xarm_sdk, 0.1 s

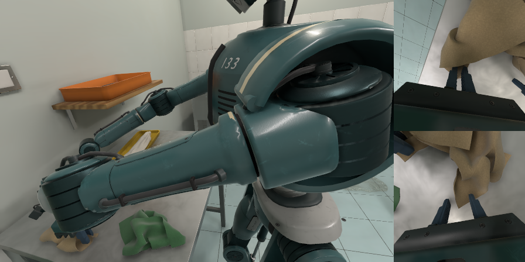R 595 -109 839, 5 14 -99, 94 -33 0, 44. L 567 41 834, 1 0 -100, 0 -100 0, 11. Base. Camera 172 407 1330, 6 -90 -42, -99 -1 -10
right.set_servo_cartesian([595.2, -109.1, 838.7, 179.8, -8.8, 70.6])
right.set_gripper_position(341)
left.set_servo_cartesian([567.4, 40.8, 833.7, 180.0, -0.4, 0.1])
left.set_gripper_position(83)
base.move(0.0, 0.0, 0.0)

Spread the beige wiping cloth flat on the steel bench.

right.set_servo_cartesian([595.6, -109.1, 838.4, 179.8, -8.8, 70.6])
left.set_servo_cartesian([566.7, 44.9, 830.7, 180.1, 0.0, 0.0])
left.set_gripper_position(53)
base.move(-0.1, 0.0, 0.0)
